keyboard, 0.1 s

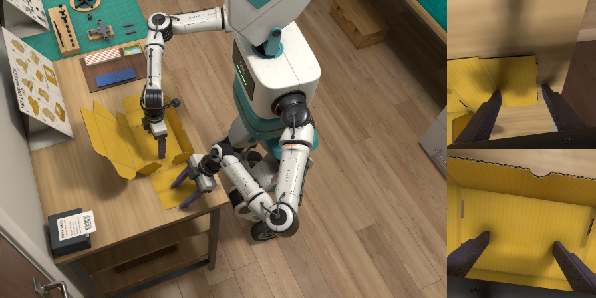R -190 1408 900, -5 100 -2, 40 0 -92, 114. L -92 1405 682, -55 81 -19, 40 6 -91, 73. Base. Camera 1424, 4 85 53, 100 -5 0

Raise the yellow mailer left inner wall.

L> a1 w2 x3
